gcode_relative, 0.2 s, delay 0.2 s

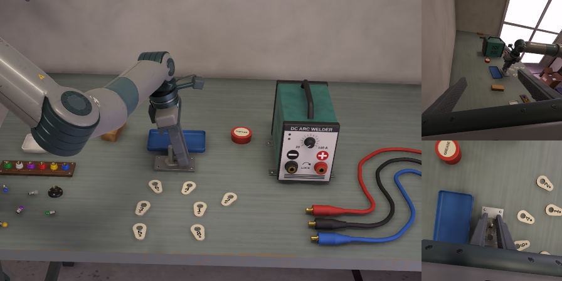R 536 -555 26, 16 -18 -97, -75 -66 0, 20. L 508 -62 313, 32 -87 -37, -82 -45 34, 128. Camera -372 -1409 964, 62 53 -58, 66 -75 3

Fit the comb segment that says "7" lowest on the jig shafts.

T1 G91 G1 X-0.6 Y0.5 Z-0.2 A0.1 B0.1 C0.1 S46.4
